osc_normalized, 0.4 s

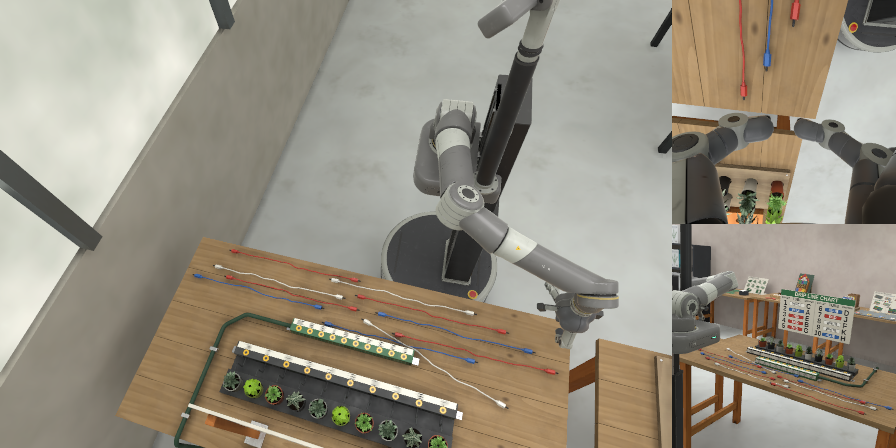R -338 527 196, 0 0 -100, 2 -100 0, 20, tips 0 -23 158, 30 125 156, 0 20 160, -30 125 157. Base. Camera 110 1033 1547, 19 -47 -86, -97 -23 -9

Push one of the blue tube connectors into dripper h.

[0.095, 0.047, -0.367, -0.002, -0.002, -0.014, 0.75, 0.000, 0.000, 0.000, 0.000, 0.000, 0.000, 0.000, 0.000, 0.000, 0.000, 0.000, 0.000, -0.001, 0.000, -0.003]
